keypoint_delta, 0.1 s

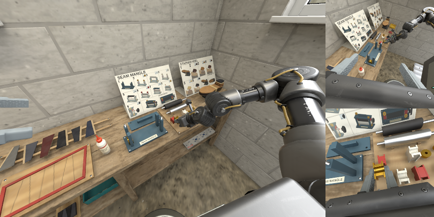R 95 482 462, -41 70 58, 82 0 57, 25. L -298 160 164, 60 51 62, 71 3 -71, 110. Base. Head -17 40. Camera 1377, 0 65 76, 100 0 0

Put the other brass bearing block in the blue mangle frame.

R482450520520500515479500486 L499500500 B500500500 E499501
